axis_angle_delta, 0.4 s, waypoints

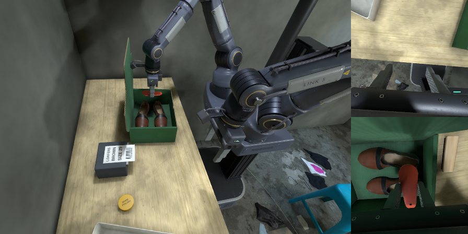R 462 -141 959, 0 -1 -100, -8 -100 1, 33. L 333 299 1081, 10 0 -99, 1 -100 0, 69. Base. Camera 562 570 1515, -23 -67 -71, -97 21 11

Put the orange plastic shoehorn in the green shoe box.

right position: 0.2 -0.1 -2.0; rotation: -0.68 0.64 0.36 0.1; gripper: 2.4
left position: 0.0 0.0 0.0
base: 0.0 0.0 0.0
